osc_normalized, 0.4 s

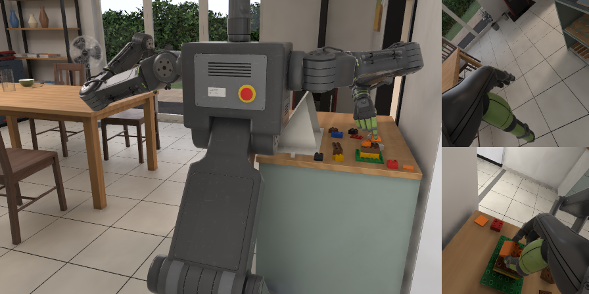R 395 -413 900, -1 -32 -95, -100 2 1, 15, tips 16 26 124, 16 66 125, 6 45 63, -10 43 56, -22 42 51. L 388 445 1027, 0 0 -100, -100 0 0, 96, tips 15 12 123, 21 -106 124, 4 -106 125, -13 -107 122, -28 -104 102. Base. Camera -982 -286 1265, 90 31 -31, 32 -95 0

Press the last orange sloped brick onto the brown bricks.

[0.002, 0.002, -0.090, 0.012, -0.006, -0.001, 0.99, 0.010, 0.000, -0.005, 0.000, 0.000, 0.000, 0.000, 0.000, 0.000, 0.000, 0.000, 0.000, 0.000, 0.000, 0.000, 0.000, 0.000, 0.000, 0.000, 0.000, 0.000, -1.00, 0.000, 0.000, 0.000, 0.000, 0.000, 0.000, 0.000, 0.000, 0.000, 0.000, 0.000, 0.000, 0.000, 0.000, 0.000, 0.000, 0.000, 0.000]
